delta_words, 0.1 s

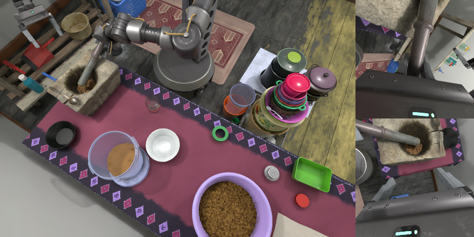R -578 658 627, 27 85 -45, -51 -27 -82, 110. L -372 717 655, -64 69 34, -71 -70 8, 29. Base. Camera 1614, 0 94 35, 100 0 0

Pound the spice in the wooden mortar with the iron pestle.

R right 1 up 2 away 1 tipaway 0 L right 9 down 14 away 17 tipnear 7 tipleft 5 close 10 B500500500
